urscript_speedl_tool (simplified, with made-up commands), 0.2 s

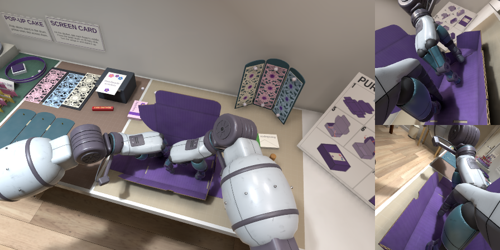R 14 719 398, 0 100 1, -97 0 23, 42, tips 22 16 153, 21 102 155, 8 55 93. L -65 723 467, 32 89 31, -89 40 -22, 0, tips 16 -51 151, 26 -68 156, 9 -56 78. Base. Camera 745, 2 77 63, 100 -3 0

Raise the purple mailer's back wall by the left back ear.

right: speedl(in_tool([-0.007, -0.010, -0.168, -0.22, 0.00, 0.02]), a=5)
right: rq_move(180)
right: set_thumb([0.001, 0.049, -0.003])
right: set_index([0.004, -0.044, -0.002])
right: set_middle([0.001, -0.002, -0.006])
left: speedl(in_tool([0.003, -0.001, 0.000, 0.00, 0.00, 0.00]), a=5)
left: rq_move(255)
left: set_thumb([0.000, 0.000, 0.000])
left: set_index([0.000, 0.000, 0.000])
left: set_middle([0.000, 0.000, 0.000])
set_base([0.000, 0.000, 0.00])
